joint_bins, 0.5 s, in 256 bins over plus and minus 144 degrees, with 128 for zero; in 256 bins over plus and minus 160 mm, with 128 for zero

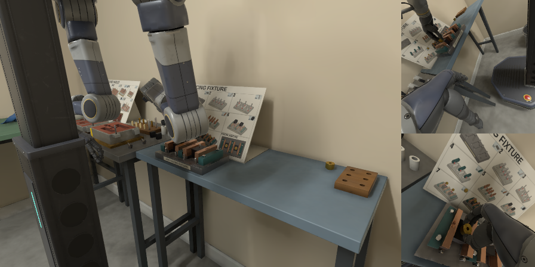R joints -17 12 -52 88 -27 -84 73, 351 74 899, 0 0 -100, 100 -7 0, 17, tips 9 31 124, 24 62 125, 6 64 125, -10 43 56, -22 42 50. L joints 78 -13 30 93 24 -115 -151, 53 322 837, 0 0 -100, -70 71 0, 96, tips 15 12 123, 21 -106 124, 4 -106 125, -13 -107 122, -28 -104 102. Torso joints 735. Base. Camera -251 -640 1203, 68 67 -30, 70 -72 -4

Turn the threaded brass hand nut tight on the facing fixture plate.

121 133 130 123 130 119 142 5 131 129 127 128 128 128 128 128 128 128 128 128 128 128 128 128 128 128 128 128 128 128 255 128 128 128 128 128 128 128 128 128 128 128 128 128 128 128 128 128 128 128
